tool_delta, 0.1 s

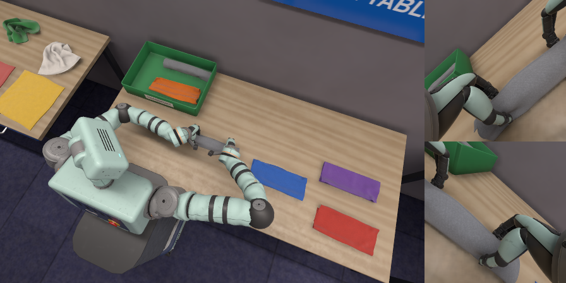R 70 1101 365, -14 99 2, 38 4 92, 33, tips 12 6 104, 16 51 106, 3 51 106. L -78 1100 426, 11 99 -8, -38 -3 -92, 32, tips 13 -6 105, 17 -49 106, 3 -51 106. Base. Camera 1122, 0 94 34, 100 0 0

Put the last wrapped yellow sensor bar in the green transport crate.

R503500478501500501485t502528496i500482493m501491496 L503500479499500500485t501473496i500515494m500509496 B500500500
